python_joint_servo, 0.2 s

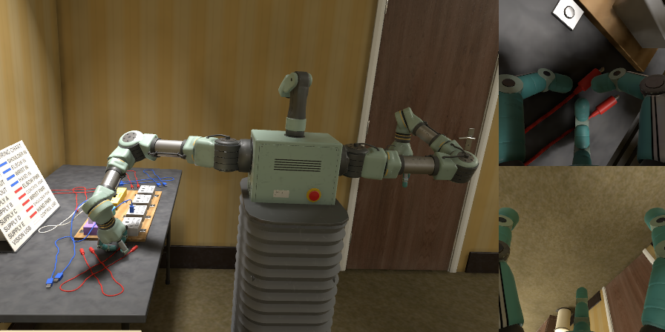R joints 97 100 -68 128 -133 150 150, 232 -474 274, 0 0 -100, 100 0 0, 142, tips 0 -82 147, 71 41 147, -71 41 147. L joints 87 61 125 105 -49 -109 27, 88 578 8, 48 -18 -86, 80 -30 51, 24, tips 0 20 133, 18 -10 133, -17 -10 133. Torso joints 311. Base. Camera -1247 273 719, 96 -10 -27, -8 -99 7
right.servo_j([1.692, 1.750, -1.181, 2.239, -2.330, 2.614, 2.615])
right.gripper.move(0.142)
right.move_thumb(0.000, -0.082, 0.147)
right.move_index(0.071, 0.041, 0.147)
right.move_middle(-0.071, 0.041, 0.147)
left.servo_j([1.525, 1.057, 2.187, 1.835, -0.851, -1.895, 0.466])
left.gripper.move(0.024)
left.move_thumb(0.000, 0.020, 0.133)
left.move_index(0.018, -0.010, 0.133)
left.move_middle(-0.017, -0.010, 0.133)
torso.move(0.311)
base.move(0.000, 0.000, 0.000)

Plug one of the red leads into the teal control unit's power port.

left.servo_j([1.512, 1.061, 2.207, 1.825, -0.853, -1.883, 0.462])
left.move_index(0.017, -0.010, 0.133)
left.move_middle(-0.018, -0.010, 0.133)
